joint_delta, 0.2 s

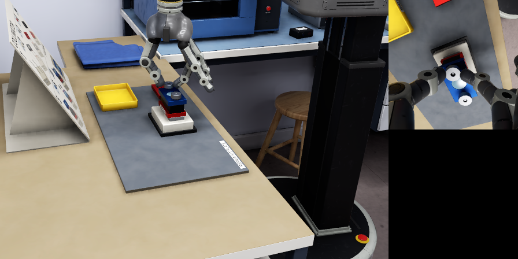R joints -14 43 17 103 -31 43 -131, 545 249 960, 0 0 -100, -95 30 0, 21, tips 0 -23 176, 30 99 175, 0 21 178, -30 106 172. Torso joints 884. Camera 765 1437 1458, -21 -86 -47, -97 22 3

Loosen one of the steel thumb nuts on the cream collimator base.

R501500503499495502486485t500504499i500500500m500494498r500502499
